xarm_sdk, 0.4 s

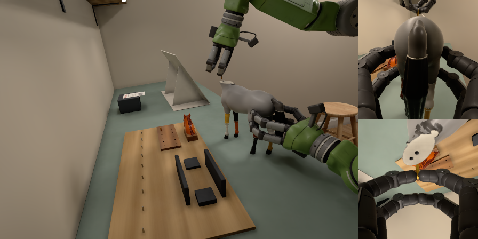R 426 -357 220, 28 -22 -93, 62 78 0, 0, tips 18 -8 130, 18 8 130, -18 6 129, -18 -6 129. L 374 -182 123, 19 -96 18, -98 -20 0, 58, tips 19 37 146, 18 -36 146, -18 -35 146, -18 36 146. Base. Camera 733 260 359, -24 -89 -38, -94 31 -12
right.set_servo_cartesian([426.1, -357.4, 220.1, 179.8, 20.9, 141.4])
right.set_gripper_position(0)
right.move_thumb(18.0, -8.0, 130.0)
right.move_index(18.4, 7.7, 130.2)
right.move_middle(-18.4, 5.8, 129.1)
right.move_ring(-18.4, -6.0, 129.1)
left.set_servo_cartesian([373.6, -182.1, 123.2, -0.7, -79.7, 102.1])
left.set_gripper_position(388)
left.move_thumb(18.6, 37.1, 145.7)
left.move_index(18.4, -36.4, 146.1)
left.move_middle(-18.4, -35.4, 146.3)
left.move_ring(-18.4, 36.0, 145.7)
base.move(0.0, 0.0, 0.0)

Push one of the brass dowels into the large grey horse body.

right.set_servo_cartesian([420.6, -359.5, 215.4, 179.8, 20.9, 141.4])
right.move_thumb(18.1, 0.5, 124.5)
right.move_index(18.4, -5.4, 121.7)
right.move_middle(-18.4, -6.2, 121.2)
right.move_ring(-18.4, 6.0, 121.2)
left.set_servo_cartesian([373.9, -182.4, 122.6, -1.3, -80.2, 102.6])
left.set_gripper_position(286)
left.move_thumb(18.4, 7.7, 137.3)
left.move_index(18.4, 5.6, 132.0)
left.move_middle(-18.4, 7.3, 129.6)
left.move_ring(-18.4, -7.7, 129.7)
base.move(0.1, -0.1, 0.0)
